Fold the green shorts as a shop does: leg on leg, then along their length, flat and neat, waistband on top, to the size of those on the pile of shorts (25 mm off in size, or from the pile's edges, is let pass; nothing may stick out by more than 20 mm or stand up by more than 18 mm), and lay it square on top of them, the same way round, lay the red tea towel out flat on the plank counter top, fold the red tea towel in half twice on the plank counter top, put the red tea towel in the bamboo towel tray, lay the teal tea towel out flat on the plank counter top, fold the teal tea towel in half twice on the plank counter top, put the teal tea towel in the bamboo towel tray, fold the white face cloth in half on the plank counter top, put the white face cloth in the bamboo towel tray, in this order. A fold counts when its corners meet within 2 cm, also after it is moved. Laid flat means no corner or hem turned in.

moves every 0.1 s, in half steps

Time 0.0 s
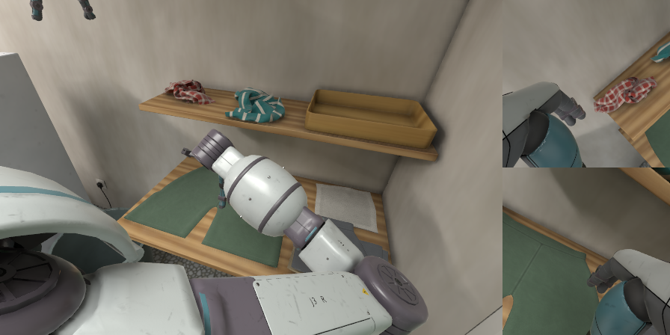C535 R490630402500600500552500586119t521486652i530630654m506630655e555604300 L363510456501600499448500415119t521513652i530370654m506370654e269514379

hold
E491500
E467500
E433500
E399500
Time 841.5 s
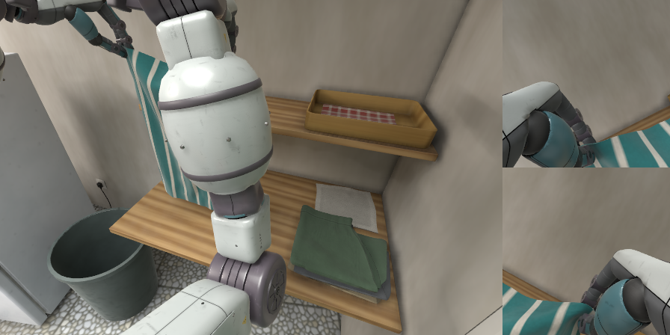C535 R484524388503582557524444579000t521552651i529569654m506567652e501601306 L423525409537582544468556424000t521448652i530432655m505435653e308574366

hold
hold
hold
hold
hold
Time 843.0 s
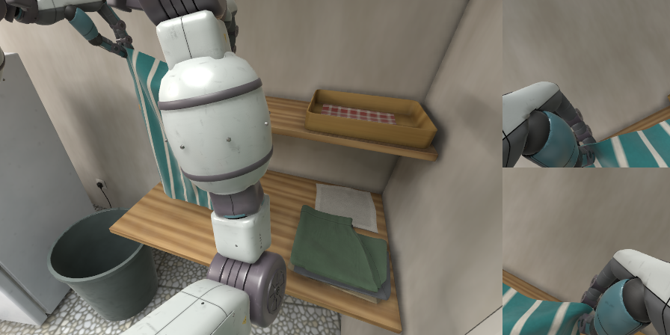C535 R484524388503582557524444579000t521552651i529569654m506567652e501601306 L423525409537582544468556424000t521448652i530432655m505435653e308574366

hold
hold
hold
hold
hold
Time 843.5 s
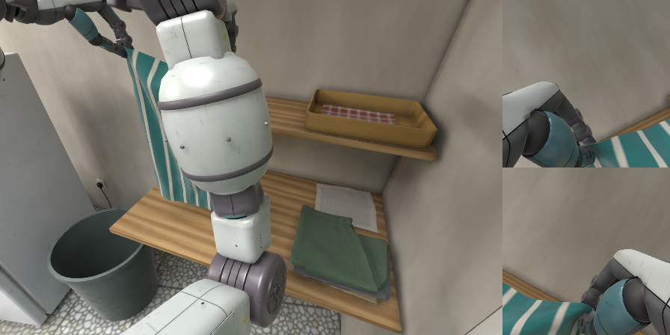C535 R484524388503582557524444579000t521552651i529569654m506567652e501601306 L423525409537582544468556424000t521448652i530432655m505435653e308574366

hold
hold
hold
hold
hold
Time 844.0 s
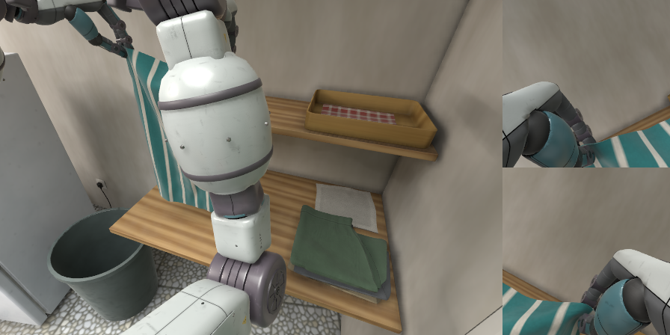C535 R484524388503582557524444579000t521552651i529569654m506567652e501601306 L423525409537582544468556424000t521448652i530432655m505435653e308574366

hold
hold
hold
hold
hold
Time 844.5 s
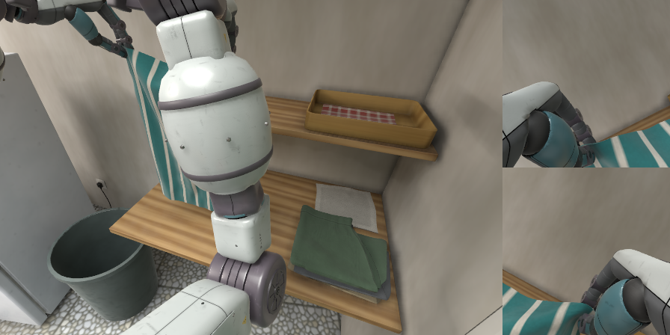C535 R484524388503582557524444579000t521552651i529569654m506567652e501601306 L423525409537582544468556424000t521448652i530432655m505435653e308574366

hold
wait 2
B495500500
B482500500
B466500500
B457500500
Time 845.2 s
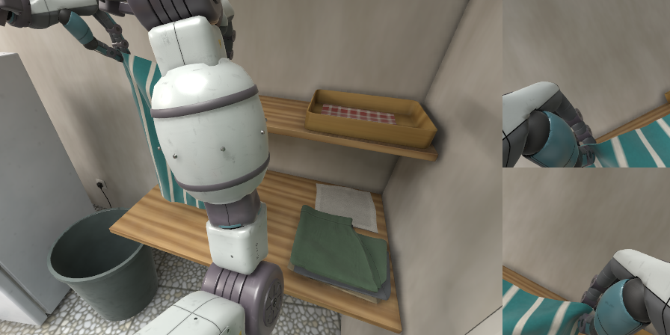C535 R482525382502583556524445580000t521552651i529569654m506567652e499601300 L421526403537582544467555423000t521448652i530432655m505435653e306574359

B460500500
B474500500
hold
hold
hold
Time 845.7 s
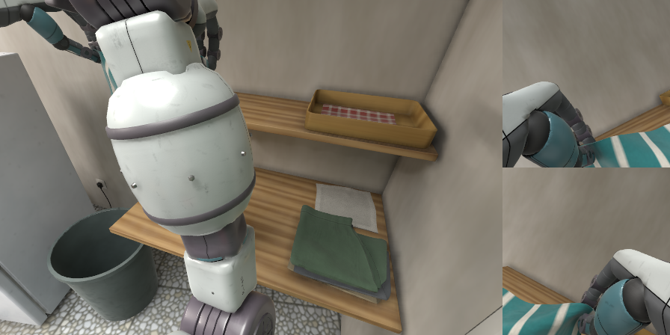C535 R478523370503582557524444579000t521552651i529569654m506567652e495601289 L416524391537581545468557424000t521448652i530432655m505435653e302574348

hold
hold
hold
hold
hold
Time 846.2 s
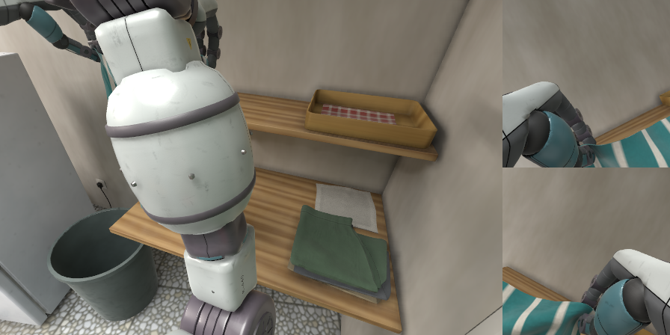C535 R478523370503582557524444579000t521552651i529569654m506567652e495601290 L416524392537581545468557424000t521448652i530432655m505435653e302574349

hold
hold
hold
L497496492
R499500498
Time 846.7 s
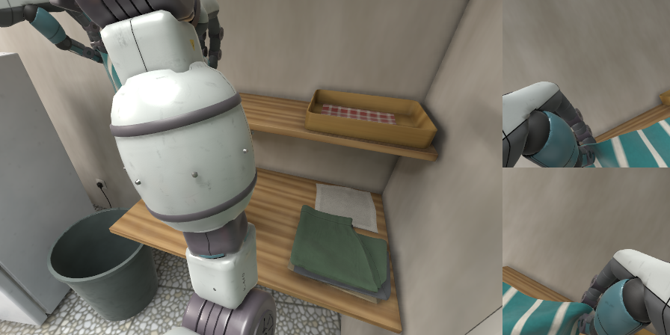C535 R478523370503582557524444579000t521552651i529569654m506567652e495601290 L417525392537581545468556424000t521448652i530432655m505435653e302574349

hold
hold
R499506496 L497506499
R496508489 L492510490
R493514481 L486516484
